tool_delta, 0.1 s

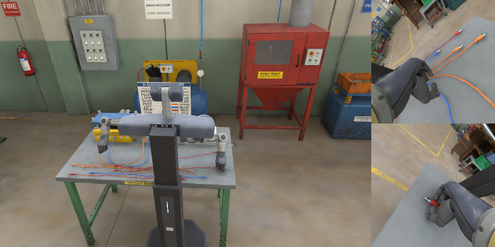R 239 1237 1411, 3 100 0, -13 0 -99, 8, tips 17 30 106, 18 64 107, 7 43 74, -10 40 66, -21 39 59. L -677 1154 1556, -2 100 0, 11 0 99, 9, tips 17 -30 106, 17 -65 108, 6 -43 74, -10 -40 66, -21 -39 59. Base. Camera 1232, -2 51 86, 100 3 0

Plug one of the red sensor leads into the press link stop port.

R499500503500500500501t501499500i500500501m500500499r500501499l500500499 L500500500t500500500i500500500m500500500r500500500l500500500 B500500500
